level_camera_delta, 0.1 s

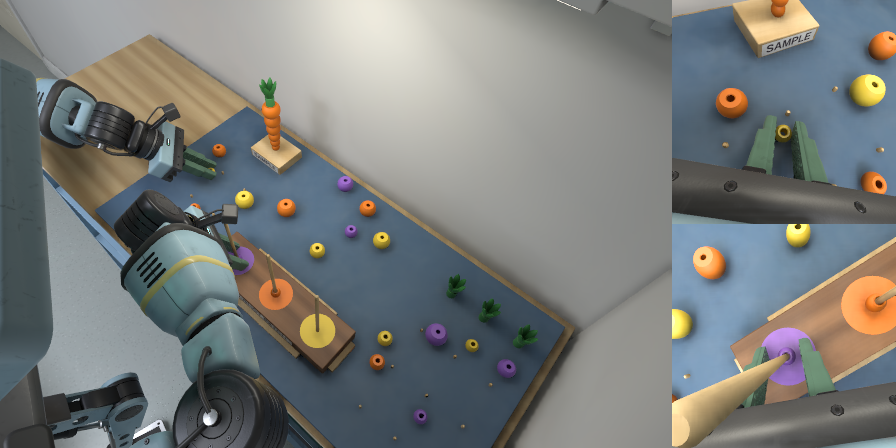R -163 717 395, 41 88 24, 49 1 -87, 32. L -254 747 622, 71 69 10, 15 -1 -99, 17. Base. Camera 774, 2 84 55, 100 -3 0

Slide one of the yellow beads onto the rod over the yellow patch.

R495501496500501500501 L500495500500500500498 B500500500
